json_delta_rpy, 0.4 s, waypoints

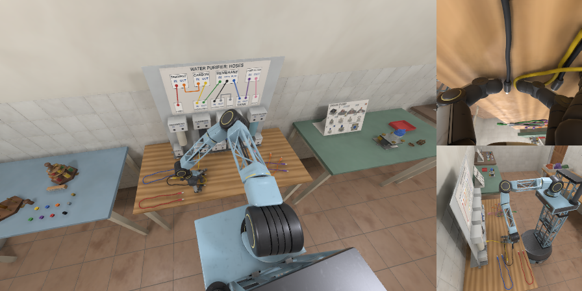R 534 171 806, -9 -40 -91, 94 -35 6, 23, tips 0 -24 157, 30 124 157, 0 23 160, -30 125 157. Base. Head -16 50. Camera 13 182 1888, 62 -18 -77, -28 -96 0

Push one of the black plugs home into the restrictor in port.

{"arm": {"position": {"x": 0.7, "y": 1.6, "z": 1.5}, "rotation": {"roll": -0.2, "pitch": -0.3, "yaw": -0.1}, "grip": 0.18, "thumb": {"thumb_x": 0.0, "thumb_y": -4.1, "thumb_z": 3.1}, "index": {"index_x": 0.0, "index_y": -0.1, "index_z": 1.0}, "middle": {"middle_x": 0.0, "middle_y": 0.7, "middle_z": 0.1}, "ring": {"ring_x": 0.0, "ring_y": 0.0, "ring_z": 0.8}}, "base": {"forward": 0.1, "left": 0.0, "turn_left": 0.0}}
